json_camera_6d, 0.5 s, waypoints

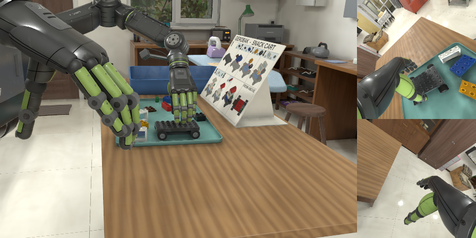R -113 13 388, -1 95 31, 100 3 -4, 96, tips 15 -12 123, 21 106 124, 4 106 125, -13 107 122, -28 104 102. L -6 -12 1047, -2 95 31, -17 -31 94, 84, tips 15 3 124, 21 -96 125, 4 -96 125, -12 -97 122, -27 -94 107. Base. Camera 1180, 2 -95 -31
{"right": {"position": [-0.113, 0.013, 0.388], "rotation": [0.043, -0.306, 0.951, 0.999, 0.025, -0.037], "gripper": 0.096, "thumb": [0.015, -0.012, 0.123], "index": [0.021, 0.106, 0.124], "middle": [0.004, 0.106, 0.125], "ring": [-0.013, 0.107, 0.122], "little": [-0.028, 0.104, 0.102]}, "left": {"position": [-0.006, -0.012, 1.047], "rotation": [-0.986, 0.034, -0.163, -0.165, -0.305, 0.938], "gripper": 0.084, "thumb": [0.015, 0.003, 0.124], "index": [0.021, -0.096, 0.125], "middle": [0.004, -0.096, 0.125], "ring": [-0.012, -0.097, 0.122], "little": [-0.027, -0.094, 0.107]}, "base": [0.000, 0.000, 0.000]}

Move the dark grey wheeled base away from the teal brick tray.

{"right": {"position": [-0.113, 0.013, 0.388], "rotation": [0.043, -0.306, 0.951, 0.999, 0.026, -0.037], "gripper": 0.096, "thumb": [0.015, -0.012, 0.123], "index": [0.021, 0.106, 0.124], "middle": [0.004, 0.106, 0.125], "ring": [-0.013, 0.107, 0.122], "little": [-0.028, 0.104, 0.102]}, "left": {"position": [-0.012, 0.016, 1.060], "rotation": [-0.985, 0.035, -0.172, -0.174, -0.306, 0.936], "gripper": 0.083, "thumb": [0.015, 0.002, 0.124], "index": [0.021, -0.096, 0.125], "middle": [0.004, -0.097, 0.125], "ring": [-0.013, -0.097, 0.122], "little": [-0.027, -0.097, 0.106]}, "base": [0.000, 0.000, 0.000]}
